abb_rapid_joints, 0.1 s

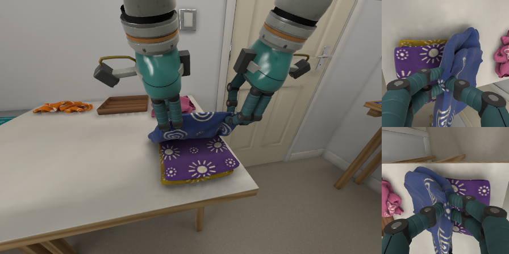R joints 62 62 -53 125 -120 82 73, 450 -168 941, 40 11 -91, -92 1 -40, 3, tips 0 -9 143, 12 11 145, -12 11 146. L joints 96 33 -85 106 -115 75 98, 456 -30 940, 41 -9 -91, 91 2 41, 0, tips 0 7 142, 12 -9 146, -12 -7 145. Torso joints 487. Base. Head -12 30. Camera 197 -19 1069, 85 -18 -50, -21 -98 0
T_ROB_R: MoveAbsJ [62.1,61.6,-53.2,124.7,-119.7,82.5,72.5], vmax, fine, tool0;
T_ROB_R: g_MoveTo 2.5;
T_ROB_R: Set_thumb [0.0,-8.7,143.2];
T_ROB_R: Set_index [11.5,11.4,145.2];
T_ROB_R: Set_middle [-11.5,10.6,145.5];
T_ROB_L: MoveAbsJ [95.9,33.2,-84.6,106.5,-114.9,74.8,98.3], vmax, fine, tool0;
T_ROB_L: g_MoveTo 0.0;
T_ROB_L: Set_thumb [0.0,6.7,142.3];
T_ROB_L: Set_index [11.5,-9.0,145.6];
T_ROB_L: Set_middle [-11.5,-7.0,144.7];
Set_torso [486.9];
Set_base [0.0,0.0,0.0];
Set_head [-12.0,30.0];

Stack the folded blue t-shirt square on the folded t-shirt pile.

T_ROB_R: MoveAbsJ [60.2,62.0,-54.0,127.2,-123.0,82.1,74.3], vmax, fine, tool0;
T_ROB_R: g_MoveTo 0.0;
T_ROB_R: Set_thumb [0.0,13.2,130.9];
T_ROB_R: Set_index [11.5,-7.5,136.3];
T_ROB_R: Set_middle [-11.5,-7.9,137.1];
T_ROB_L: MoveAbsJ [95.0,32.6,-85.9,108.7,-118.1,75.4,101.4], vmax, fine, tool0;
T_ROB_L: Set_thumb [0.0,-12.8,130.5];
T_ROB_L: Set_index [11.5,9.5,136.3];
T_ROB_L: Set_middle [-11.5,9.3,136.7];
Set_base [0.1,0.2,0.0];
